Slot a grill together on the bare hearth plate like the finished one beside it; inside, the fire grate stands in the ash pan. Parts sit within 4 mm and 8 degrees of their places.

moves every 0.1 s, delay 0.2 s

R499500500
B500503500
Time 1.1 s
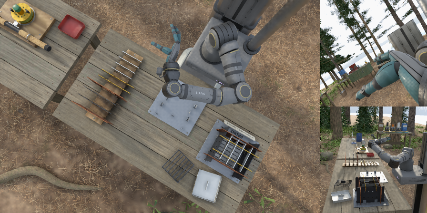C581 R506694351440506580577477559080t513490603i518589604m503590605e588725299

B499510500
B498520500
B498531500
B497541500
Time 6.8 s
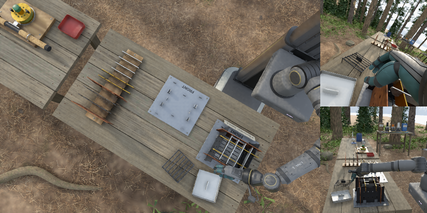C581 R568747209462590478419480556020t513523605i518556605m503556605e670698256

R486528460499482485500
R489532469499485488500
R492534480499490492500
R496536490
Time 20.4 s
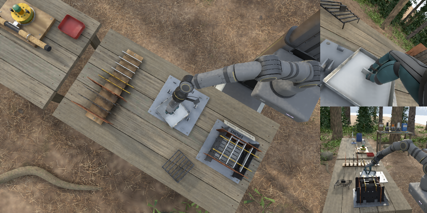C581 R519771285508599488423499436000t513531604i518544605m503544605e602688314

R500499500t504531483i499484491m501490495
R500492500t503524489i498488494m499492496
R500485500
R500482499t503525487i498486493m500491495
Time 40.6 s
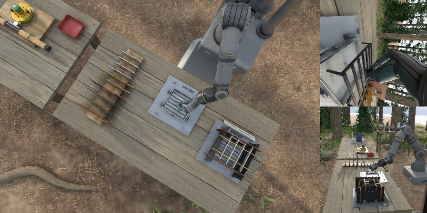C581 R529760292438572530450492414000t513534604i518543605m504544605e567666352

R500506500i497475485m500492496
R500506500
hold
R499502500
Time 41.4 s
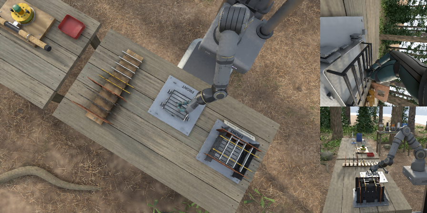C581 R529764292438572530451493413000t513534604i518543605m504544605e565668351

R500506501500500502500
R500508501
R500507501
R500504500500500501500
hold
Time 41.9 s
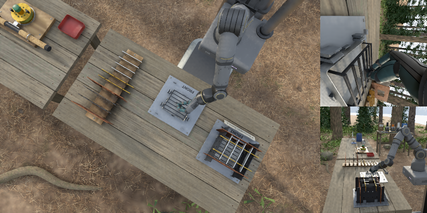C581 R529766292437571530451493413000t513534604i518543605m504544605e565669349

hold
hold
R499501501t506526487i498480490m500494497
Rt502509497i499493497m500498499
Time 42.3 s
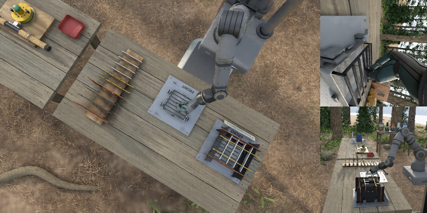C581 R529767292436571530451492413000t513534604i518543606m504545605e565670348

Rt500499500i500501500m500501500
R499499500i500501500m500501500
R499490500t501498500i500502500m500502500
R499479500t501498500i500502500m500502500
R499465500t501495500i500507500m500506500
R500454501t500493500i500508500m500506500
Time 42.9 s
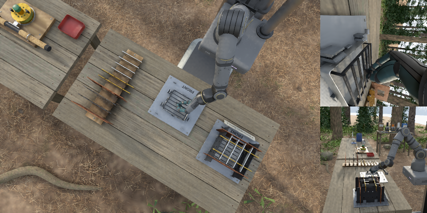C581 R529764292436571530451492413003t513531605i518546606m504547605e566669350

R500443500t500495500m500505500
R500437500m500503500
R499442500
R500452500
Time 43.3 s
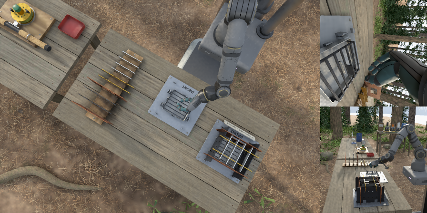C581 R529750293436571530451492413014t513525605i518553606m504552605e571663356

R499470500
hold
hold
hold
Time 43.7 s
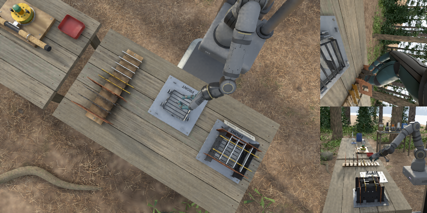C581 R529735293436571530451492413015t513525605i518554606m504553605e579657366

hold
B500498500
B501491500
B503481500
B505471500
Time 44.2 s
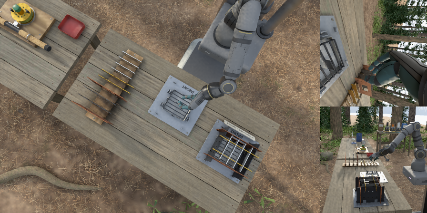C581 R529735293436571530451492413015t513525605i518554606m504553605e579657366

B506462500
B507453500
B508445500
B509439500
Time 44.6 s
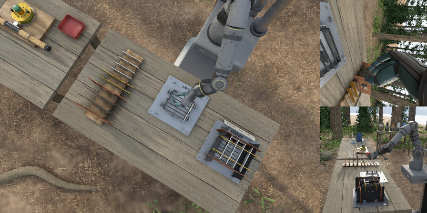C581 R518735297436571530451492413015t513525605i518554606m504553605e569657370

R499500500 B509434500
B510431500
B510429500
B510429501
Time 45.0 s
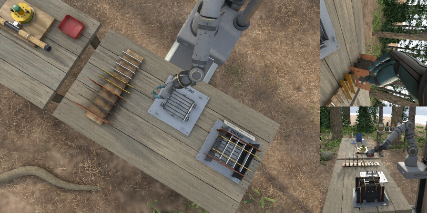C581 R495735306436571530451492413015t513525605i518554606m504553605e546657380

B510430501
B510433500
B510437500
B509443500
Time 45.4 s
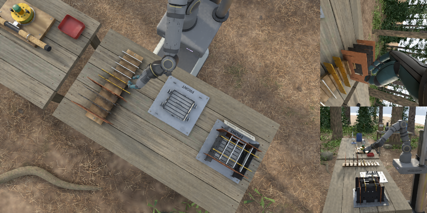C581 R468735317436571530451492413015t513525605i518554606m504553605e519657391

B507450500
B506458500
B505467500
B504477500
